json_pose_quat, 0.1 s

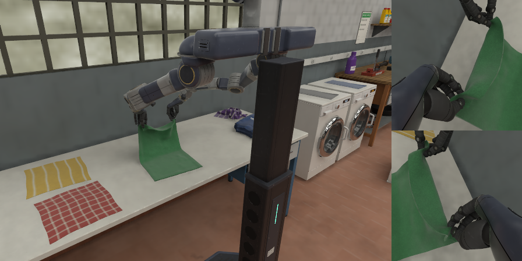R 690 -94 1009, 0 0 -100, 75 66 0, 0, tips 15 48 122, 25 56 126, 3 55 126, -12 49 122, -27 51 110. L 692 121 1011, 0 1 -100, -73 68 0, 1, tips 18 -43 122, 23 -59 125, 3 -58 125, -13 -53 121, -28 -55 109. Base. Camera -634 794 1611, 71 -58 -40, -63 -78 0
{"right": {"position": [0.690, -0.094, 1.009], "rotation": [0.000, -0.411, -0.912, -0.001], "gripper": 0.000, "thumb": [0.015, 0.048, 0.122], "index": [0.025, 0.056, 0.126], "middle": [0.003, 0.055, 0.126], "ring": [-0.012, 0.049, 0.122], "little": [-0.027, 0.051, 0.110]}, "left": {"position": [0.692, 0.121, 1.011], "rotation": [0.002, -0.399, 0.917, 0.003], "gripper": 0.001, "thumb": [0.018, -0.043, 0.122], "index": [0.023, -0.059, 0.125], "middle": [0.003, -0.058, 0.125], "ring": [-0.013, -0.053, 0.121], "little": [-0.028, -0.055, 0.109]}, "base": [0.000, 0.000, 0.000]}

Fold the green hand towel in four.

{"right": {"position": [0.663, -0.091, 1.002], "rotation": [0.001, -0.415, -0.910, -0.001], "thumb": [0.019, 0.073, 0.107], "index": [0.019, 0.036, 0.117], "middle": [0.005, 0.046, 0.121], "ring": [-0.013, 0.050, 0.122]}, "left": {"position": [0.667, 0.124, 1.003], "rotation": [0.001, -0.395, 0.919, -0.001], "gripper": 0.000, "thumb": [0.020, -0.069, 0.108], "index": [0.020, -0.040, 0.117], "middle": [0.005, -0.050, 0.121], "ring": [-0.013, -0.054, 0.121]}}
